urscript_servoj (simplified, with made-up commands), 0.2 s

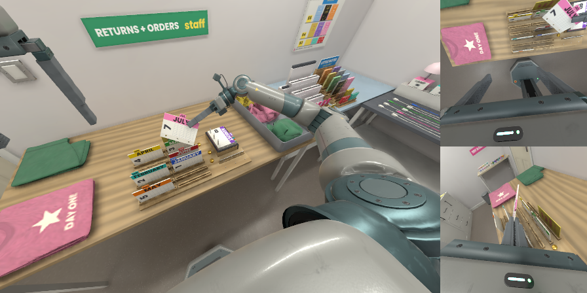R joints 57 54 -53 104 -64 58 -14, 610 -150 1060, 11 87 -49, 78 -38 -50, 2. L joints 122 37 -85 112 -56 102 -100, 461 154 1279, 0 0 -100, 0 -100 0, 128. Torso joints 740. Base. Camera 125 -37 1463, 59 -31 -75, -46 -89 0
right: servoj([0.9955, 0.9386, -0.9268, 1.8075, -1.1130, 1.0094, -0.2474])
right: rq_move(251)
left: servoj([2.1344, 0.6447, -1.4749, 1.9585, -0.9788, 1.7814, -1.7406])
left: rq_move(0)
set_torso([0.740])
set_base([0.000, 0.000, 0.0000])

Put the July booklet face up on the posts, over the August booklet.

right: servoj([0.8730, 1.0562, -0.8427, 1.7646, -0.9427, 0.9796, -0.2939])
right: rq_move(255)
set_base([0.000, 0.000, -0.0005])
